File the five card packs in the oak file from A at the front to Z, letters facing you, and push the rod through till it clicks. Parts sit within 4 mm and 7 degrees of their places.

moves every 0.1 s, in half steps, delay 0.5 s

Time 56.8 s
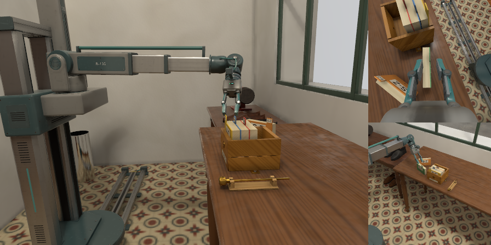C513 R540542486481574436404500529032e526498525

R494520483500500500500
hold
hold
R499502499500500500468
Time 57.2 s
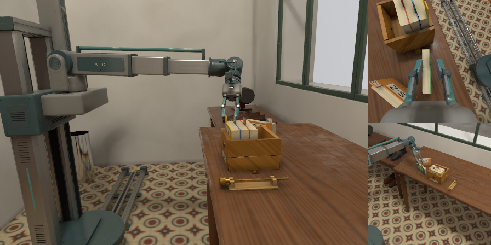C513 R539546482481575436404500529032e525501522

hold
hold
R501500499
hold
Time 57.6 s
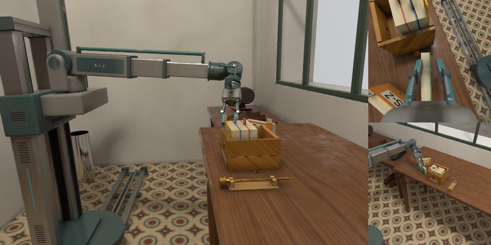C513 R538550479481575437404500529032e524505519

hold
R500500500
hold
hold
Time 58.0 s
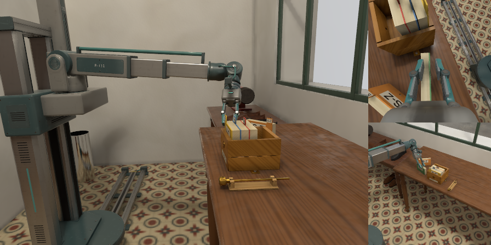C513 R538550478481575437404500529022e524505518

hold
R500484500
R500466500
R500434500
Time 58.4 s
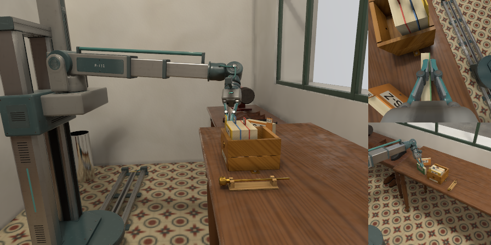C513 R538550478481575437404500529002e524505518

R500406500
R500382497
R501372490500498500500
R505370474500496500500
R512376453500492500500
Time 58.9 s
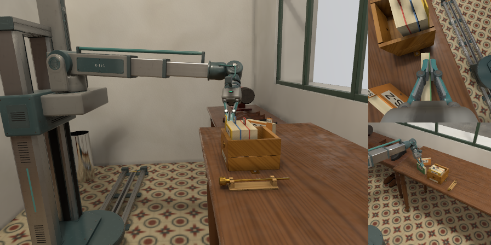C513 R538548478481575437404500529002e524503518

R519394426499488499500
R525418401497482500500
R529446382497480500500
R530470372500478500500
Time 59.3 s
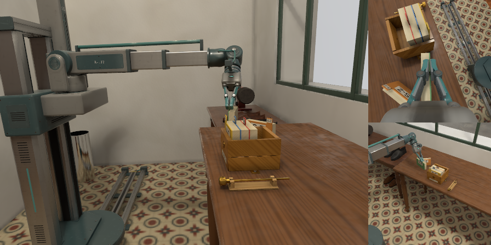C513 R538532478481575437404500528002e524489518

R533486367500476500500
R533496367499476499500
R531508374499476499500
R527522389499480499500
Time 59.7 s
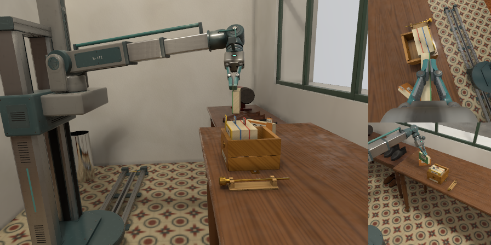C513 R541514468485575436403500523002e525474510

R519534421500484500500
R511540452
R504532479
hold
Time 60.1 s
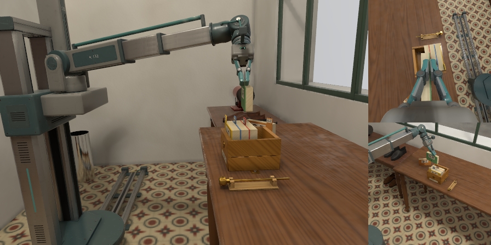C513 R546511447493575435401500510002e526470492

hold
hold
hold
R501512501
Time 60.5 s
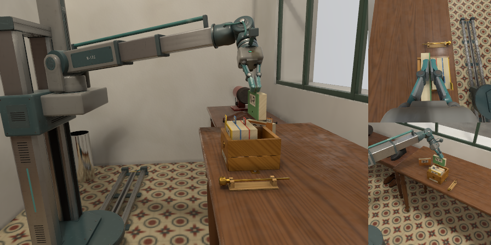C513 R549515433499575434400500501002e527474480

R501526501
R501542501
R500552500
R499558501501500499500
R497562500
